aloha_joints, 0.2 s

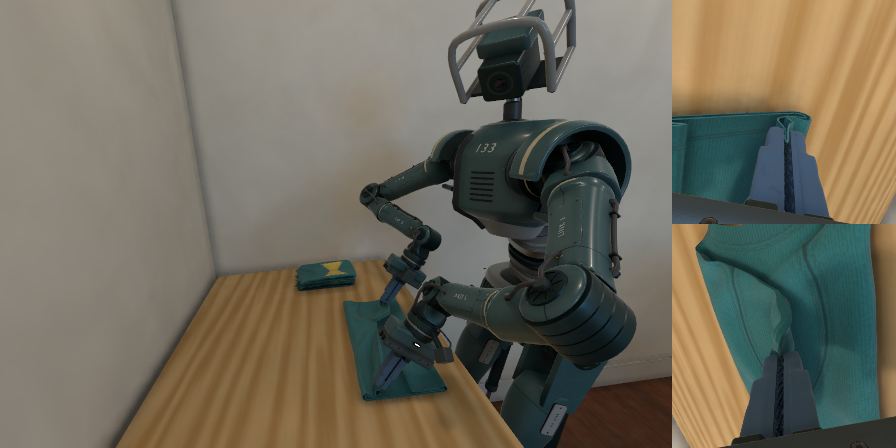R joints 64 39 -120 138 6 -91 24, 308 -132 56, 60 1 -80, -80 1 -60, 3. L joints 58 51 -106 126 8 -74 7, 391 183 36, 61 2 -79, 79 0 61, 3. Torso joints 445. Base. Camera 506 787 510, -7 -97 -23, -99 9 -7
[1.018, 0.888, -1.849, 2.206, 0.148, -1.298, 0.130, 0.03, 1.120, 0.679, -2.103, 2.407, 0.111, -1.594, 0.420, 0.03, 0.445, 0.000, 0.000, 0.000]

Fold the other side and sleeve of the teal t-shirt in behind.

[0.995, 0.884, -1.860, 2.198, 0.088, -1.300, 0.150, 0.04, 1.084, 0.664, -2.131, 2.381, 0.036, -1.609, 0.441, 0.00, 0.445, 0.000, 0.000, 0.000]
